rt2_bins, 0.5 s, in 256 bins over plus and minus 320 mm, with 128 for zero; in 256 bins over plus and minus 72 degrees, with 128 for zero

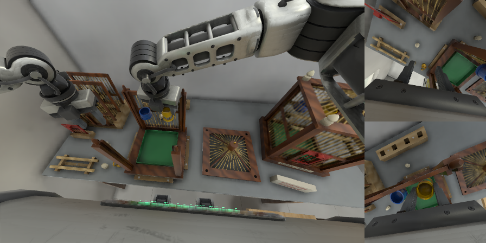R 393 81 217, 25 -5 -97, -19 -98 0, 41. L 330 332 201, 0 0 -100, 32 -95 0, 54. Base. Head 4 55. Camera 112 5 549, 57 4 -82, 7 -100 0

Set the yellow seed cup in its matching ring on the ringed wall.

0 129 128 125 128 128 128 183 128 128 128 128 128 128 131 128 128 128 128 128
